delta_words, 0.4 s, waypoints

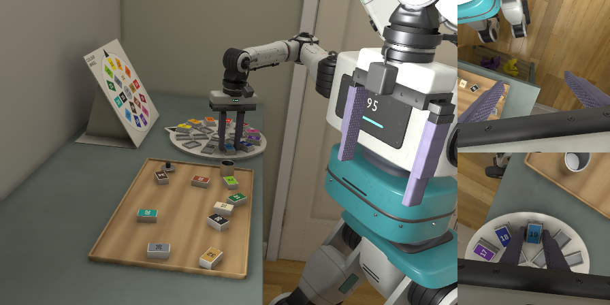R 44 519 1190, 0 100 0, -96 0 -28, 37. L 237 266 554, 0 100 0, 41 0 -91, 128. Base. Camera 551, 3 41 91, 100 -8 0

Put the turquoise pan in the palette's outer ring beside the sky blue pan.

R left 2 up 17 near 4 tipaway 0 L right 0 B500500500
